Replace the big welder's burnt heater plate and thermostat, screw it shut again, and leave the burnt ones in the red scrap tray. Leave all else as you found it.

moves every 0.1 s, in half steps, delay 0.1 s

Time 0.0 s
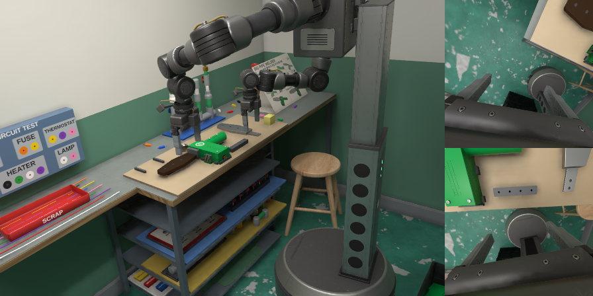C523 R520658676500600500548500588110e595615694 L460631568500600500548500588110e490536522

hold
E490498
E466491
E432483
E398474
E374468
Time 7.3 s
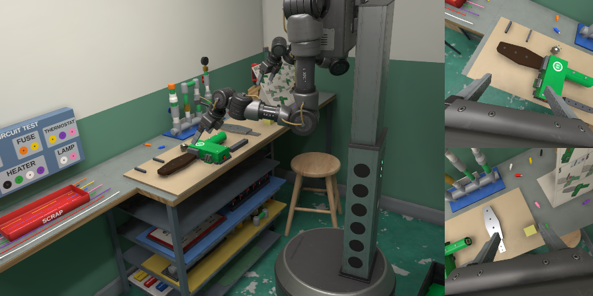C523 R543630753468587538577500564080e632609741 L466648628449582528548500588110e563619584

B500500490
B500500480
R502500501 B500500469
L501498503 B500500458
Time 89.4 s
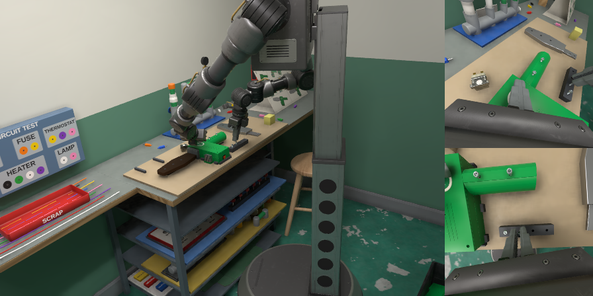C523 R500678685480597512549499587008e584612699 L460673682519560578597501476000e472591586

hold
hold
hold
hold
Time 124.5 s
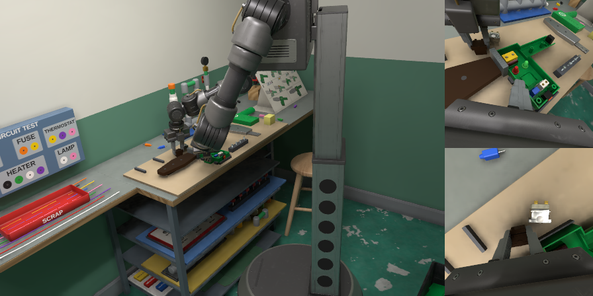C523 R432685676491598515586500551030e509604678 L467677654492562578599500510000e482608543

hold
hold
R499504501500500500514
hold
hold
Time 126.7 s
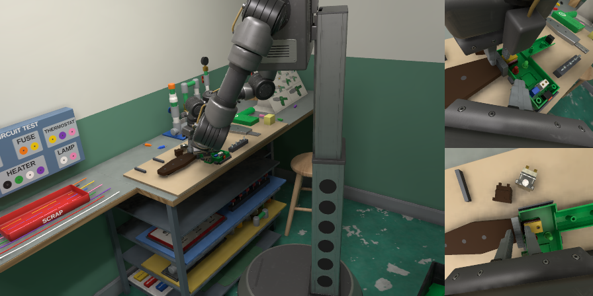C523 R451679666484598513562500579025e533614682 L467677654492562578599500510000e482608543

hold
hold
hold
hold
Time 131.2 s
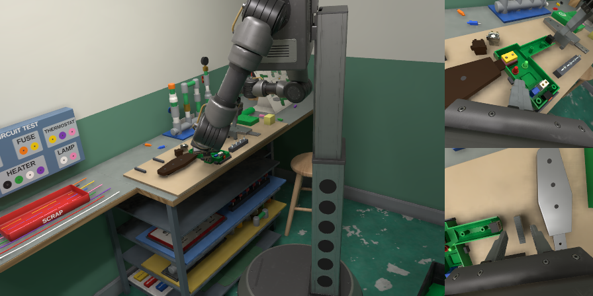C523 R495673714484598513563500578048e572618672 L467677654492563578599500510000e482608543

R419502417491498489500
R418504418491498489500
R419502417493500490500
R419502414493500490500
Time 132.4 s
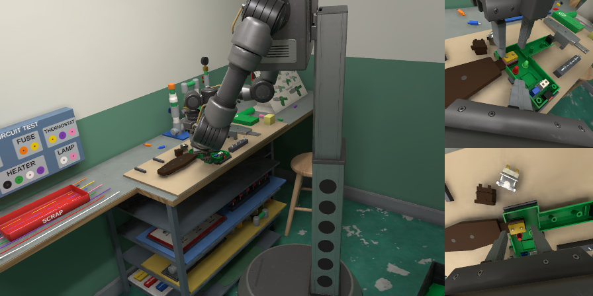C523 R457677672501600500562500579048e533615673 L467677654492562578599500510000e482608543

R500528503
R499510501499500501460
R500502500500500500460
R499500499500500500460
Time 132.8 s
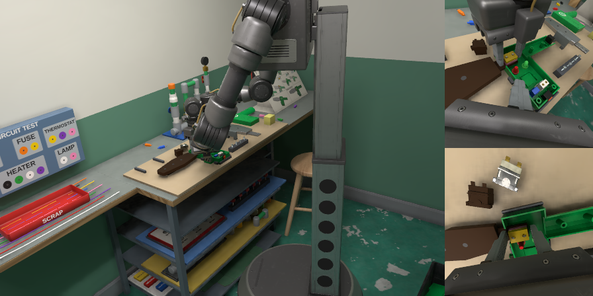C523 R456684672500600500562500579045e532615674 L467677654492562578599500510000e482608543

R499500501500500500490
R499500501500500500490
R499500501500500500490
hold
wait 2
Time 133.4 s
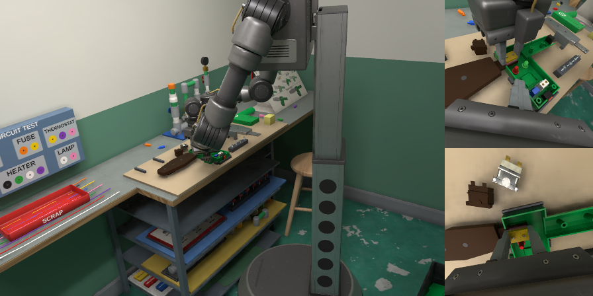C523 R456684672500600500562500579035e532615674 L467677654492562578599500510000e482608543

hold
R499492501
R499484501
R499476501
R500474500
R499478499
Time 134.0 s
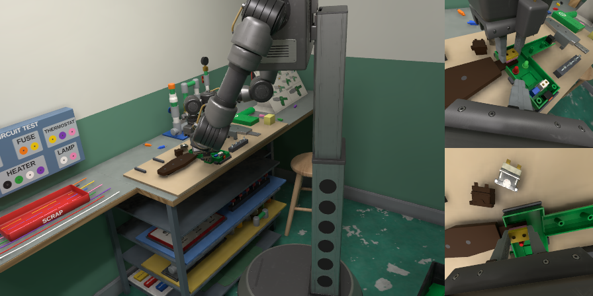C523 R456680672500600500562500579035e533615673 L467677654492562578599500510000e482608543

R497480500
R497488500
R499494501
hold
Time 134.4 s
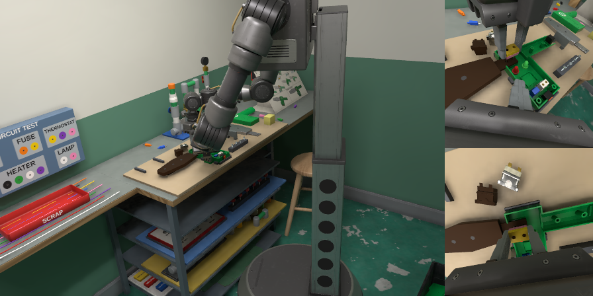C523 R456677672500600500562500579035e533615673 L467677654492562578599500510000e482608543

hold
hold
R507482507 L502486489
R523464513 L503454479
R553466528 L504426457
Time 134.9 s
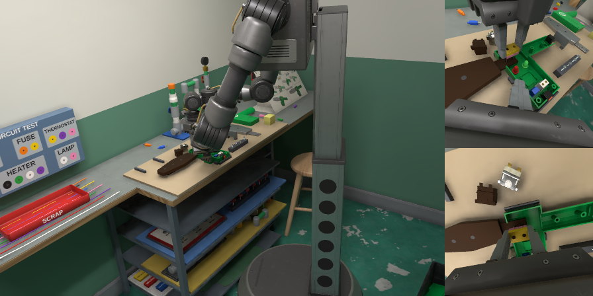C523 R457676672500600500562500579035e534615672 L467677653492563577599500510000e482608542

R584484539 L505418430499500501540
R601498550 L501426408497496500540
R601504550500502500500 L489434400497490500540e491466396
R597516549 L466452395494474497534e502468401
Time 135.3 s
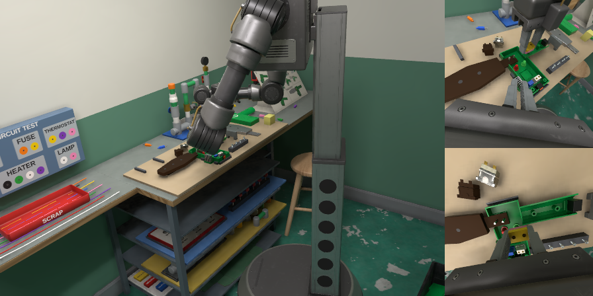C523 R470672679500600499562501579035e547618671 L468663642491565576599500511016e479604527

R585534544501502499500 L444466393491458497500e516474409
R558558529 L432478393490448496500e525480423
R527574515 L430480394490446496500e523480431
R507572504 L428484392490446496500e519478438
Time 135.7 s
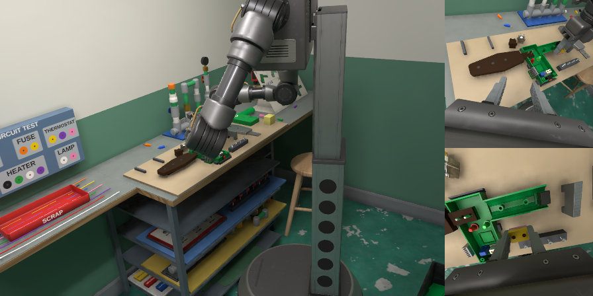C523 R485677687500600500563500578035e561619670 L459656622476569569594500533050e481599510

R500556500 L425486392491446495500
R499530499 L427486394490446493500
L431486392491446492500
L432484391491446492500
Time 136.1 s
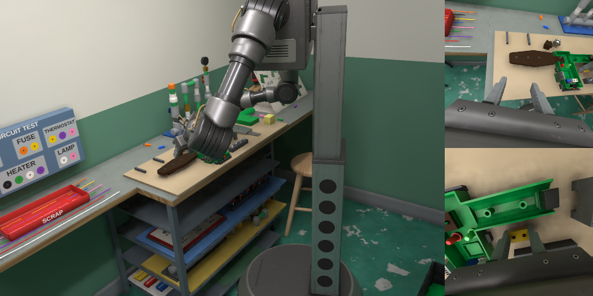C523 R486688687500600500563500578035e561619674 L447653604459573555580500560050e484594499

L431484389491446492500
L431484392493446490500e488468469
L432484393494446492500e483468474
L441486407496454493500
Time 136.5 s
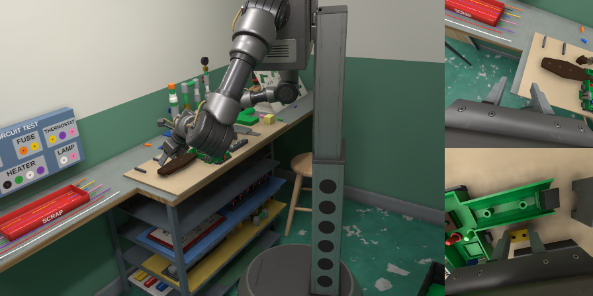C523 R486688687500600500563500578035e561619674 L435650584448578534554500584050e484589492

L455488425496462493500
L474494454497478494500
hold
hold
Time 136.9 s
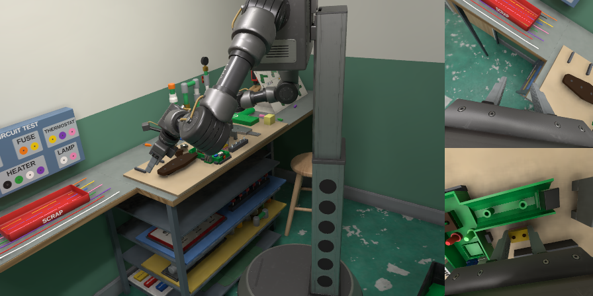C523 R486688687500600500563500578035e561619674 L424647567444582516527500596050e481585489

hold
hold
L500500500
R500502500500500500513 L500500500500498500500
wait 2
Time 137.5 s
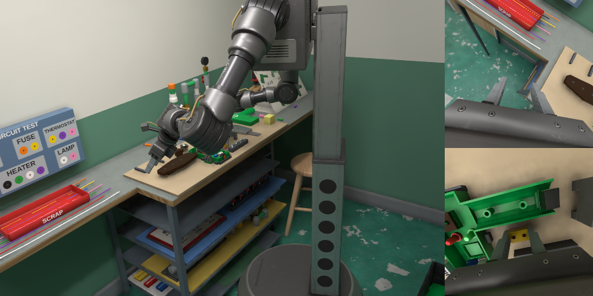C523 R486688687500600500563500578035e561619674 L424647566445582515527500596050e481585489

hold
hold
hold
R500482500
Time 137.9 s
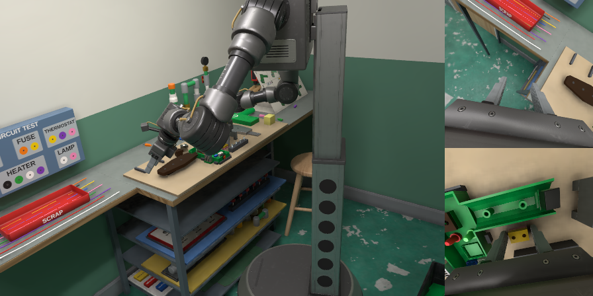C523 R486688687500600500563500578048e561619674 L424647566445582515526500597050e481586490

R500450500
R494422497499496501540
R486414492499486501540
R472432483500466503540
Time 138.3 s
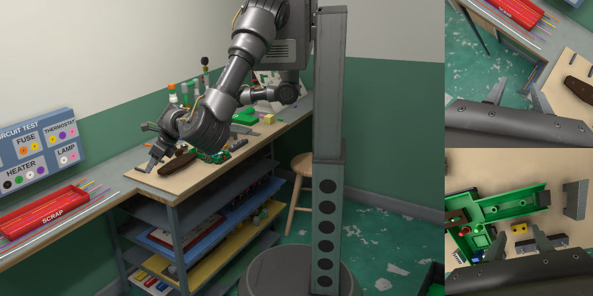C523 R486679687499600500561501579061e561619671 L424647566445582515526500597050e481586490

R455460475504442504530
R444486467504426507500
R436498466503420508500
R436500463500420508500
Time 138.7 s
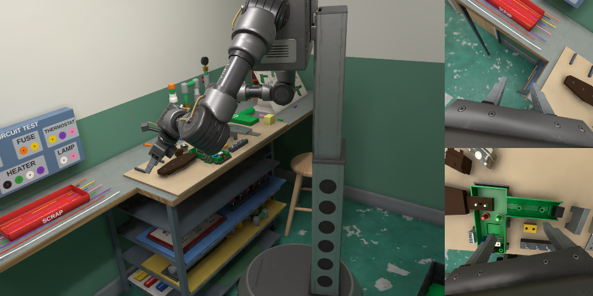C523 R477672682496600501528500596098e556619669 L424647566445582515526500597050e481586490

R436500460499420510500
R435498459499418510500
R435500459497418509500
R436500460497420509500e431486498
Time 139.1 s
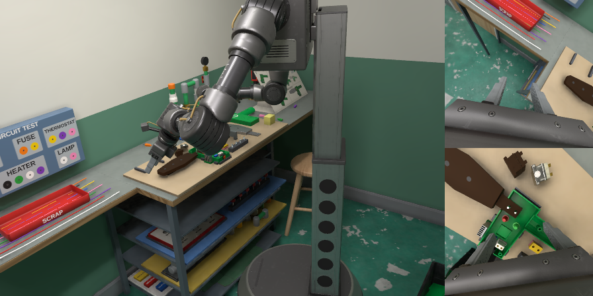C523 R465672675490600497476500597098e547618669 L424647566445582515526500597050e481586490

R438500458495420509500e428484501
R442500462495426509500
R451500465495434506500
R465500476496454504500
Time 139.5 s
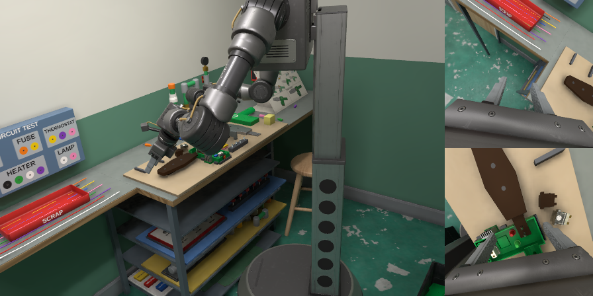C523 R454672667488599489432500573098e534615670 L424647566445582515526500597050e481586490

R483498486
hold
R503500500499500499500
R501500501
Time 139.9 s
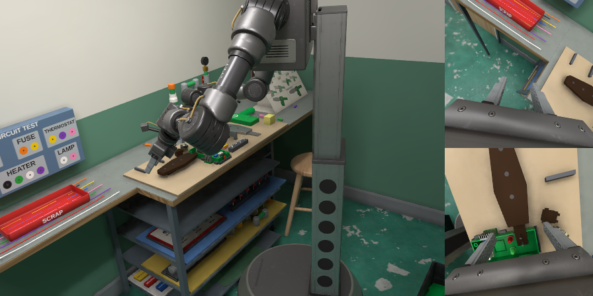C523 R450672665489598486421500562098e528613671 L424647566445582515526500597050e481586490

R501500501500500500500
hold
hold
R500500500
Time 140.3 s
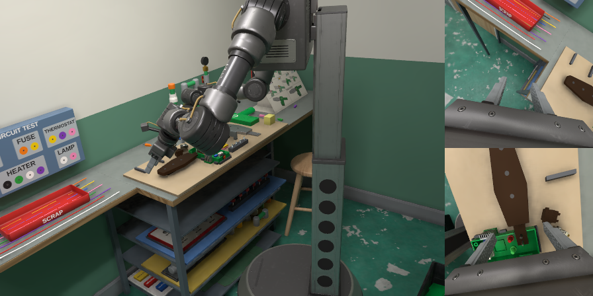C523 R451672665489598486421500562098e528613670 L424647566445582515526500597050e481586490

hold
R490502488
R472508466
R454514441
R442516427500502500500
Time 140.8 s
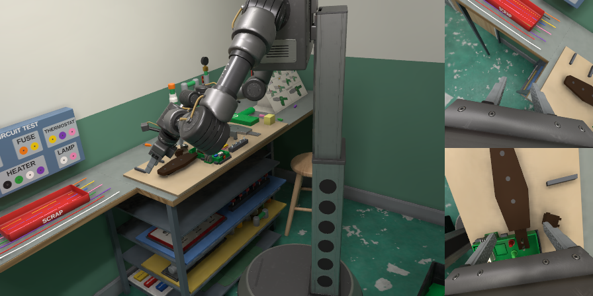C523 R449672662489598486421500562098e526613671 L424647566445582515526500597050e481586490

R444524428
R455536442
R475548466
R490554485
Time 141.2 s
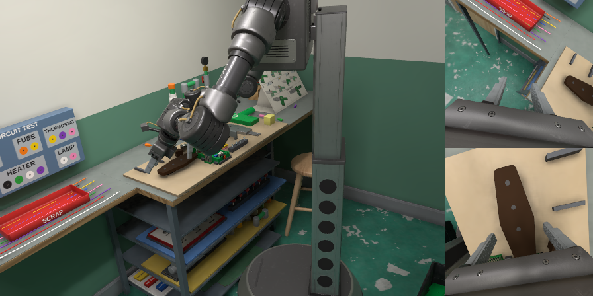C523 R438678649490599486422500562098e516608672 L424647566445582515526500597050e481586490

R498544496
R500524500
hold
hold
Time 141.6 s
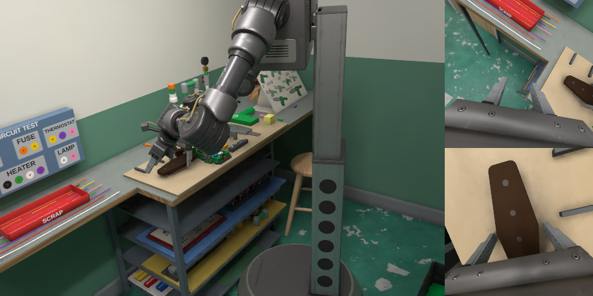C523 R437685648489598486422500562098e512606673 L424647566445582515526500597050e481586490

hold
R501500501500500500460
R501500501500500500460
R501500501500500500460
R500500500500500500460
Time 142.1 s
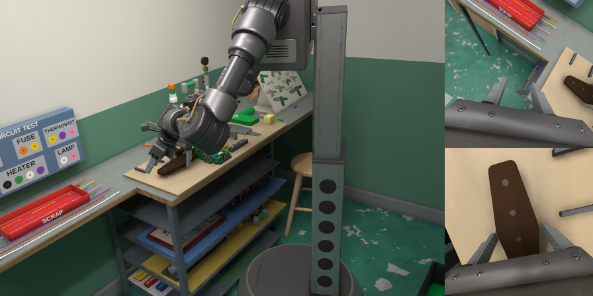C523 R437685648489598486422500562087e512606673 L424647566445582515526500597050e481586490

R500500500500500500460
R500500500500500500490
R500500500500500500490
R500500500500500500490
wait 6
R501500499
hold
hold
R501482499
R501464501
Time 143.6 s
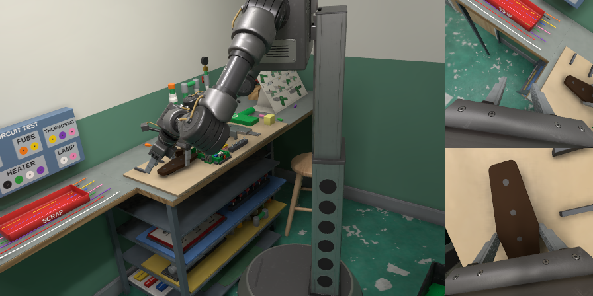C523 R437685648489598486422500562079e512606673 L424647566445582515526500597050e481586490

R499448501
R499446501
R500462500
hold
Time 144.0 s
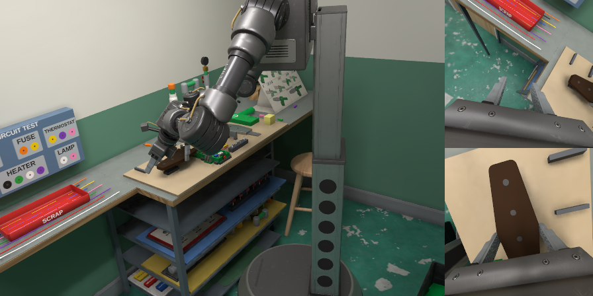C523 R438678648489598486422500562079e515607672 L424647566445582515526500597050e481586490

hold
hold
hold
R503480517501504501500
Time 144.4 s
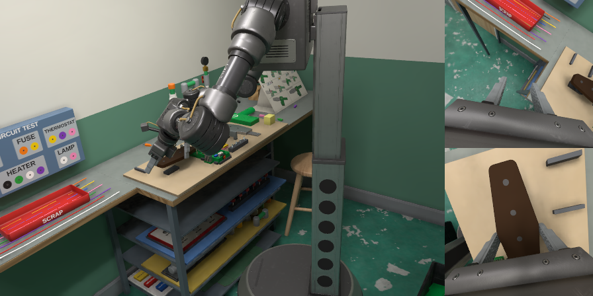C523 R438676648490598486422500562079e515607672 L424647566445582515526500597050e481586490

R510464539501508501500
R518466572500516503500
R526484595499522501500
R528498614500526500500
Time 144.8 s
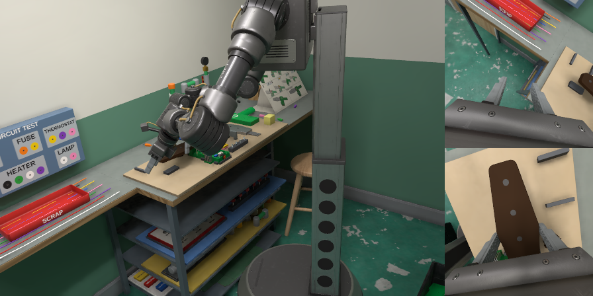C523 R439672654488598487425499566079e518609672 L424647566445582515526500597050e481586490

R528500616500526500500
R527498618500526500500
R530498615500526500500
R530498615500526500500
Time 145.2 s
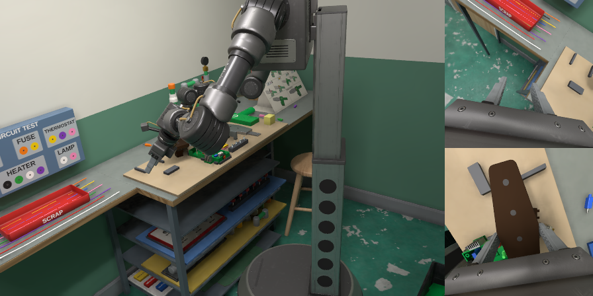C523 R444672675486598489437500577079e525612677 L424647566445582515526500597050e481586490

R530498615500526500500
R530498615500524500500
R528498614500524500500
R528508611500526500500
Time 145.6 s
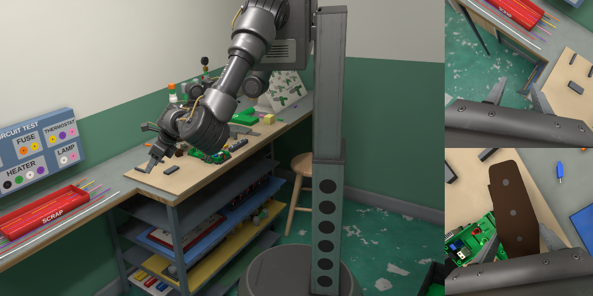C523 R450672697485598491451500587079e528612682 L424647566445582515526500597050e481586490

R525522600500524500500
R517550567500516500500
R508570535
R503570508
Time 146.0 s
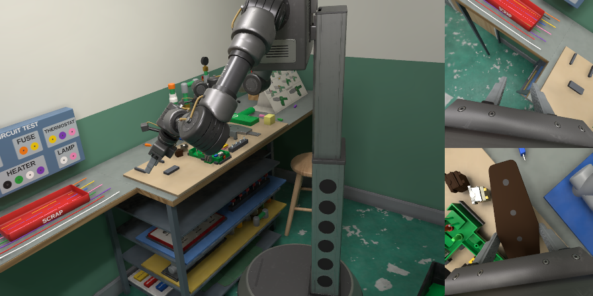C523 R454677716484598493464500593079e530612692 L424647566445582515526500597050e481586490

R501552501501500501500
R500526497
hold
hold
